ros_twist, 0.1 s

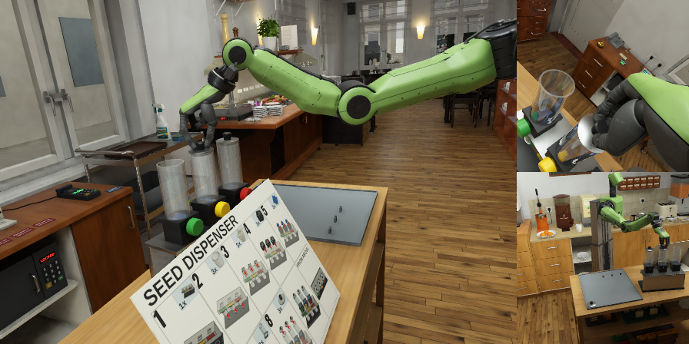R 742 -331 331, 2 1 -100, 93 -37 1, 13, tips 14 31 124, 24 59 125, 7 59 125, -10 43 56. Base. Camera 795 521 519, -20 -93 -30, -97 24 -8

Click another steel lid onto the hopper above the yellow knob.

twist: {linear: {x: 0.000, y: 0.000, z: 0.000}, angular: {x: 0.00, y: 0.00, z: 0.00}}
gripper: {position: 0.017}
thumb: {thumb_x: -0.001, thumb_y: -0.018, thumb_z: 0.001}
index: {index_x: -0.001, index_y: 0.015, index_z: 0.001}
middle: {middle_x: 0.007, middle_y: 0.015, middle_z: 0.001}
ring: {ring_x: 0.000, ring_y: 0.000, ring_z: 0.000}
cmd_vel: {linear: {x: 0.000, y: 0.000}, angular: {z: 0.00}}
